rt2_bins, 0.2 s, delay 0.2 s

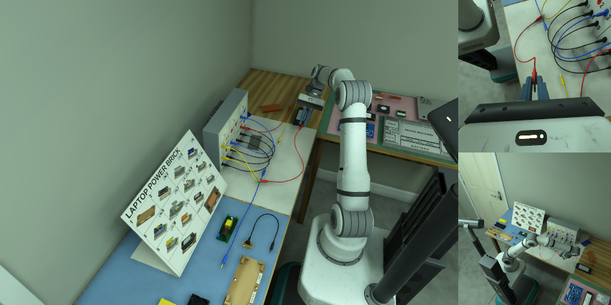R 302 -448 140, 12 57 -81, 98 -21 -1, 10. Base. Camera 225 673 965, 27 -68 -68, -94 -35 -1

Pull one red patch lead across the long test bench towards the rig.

0 131 116 102 130 128 130 255 128 128 128
